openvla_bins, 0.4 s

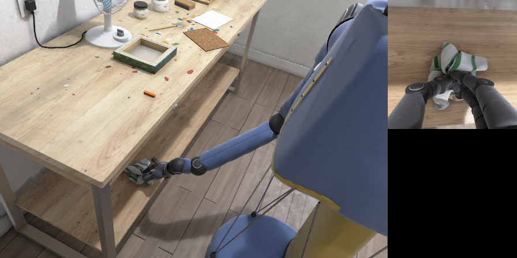R -247 241 1662, -66 26 70, 50 -54 67, 0, tips 0 -12 176, 15 5 179, -15 6 179. Camera 1603, 12 -72 -68

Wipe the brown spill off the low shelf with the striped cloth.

124 134 105 128 128 128 0 128 131 126 128 125 127 128 126 127
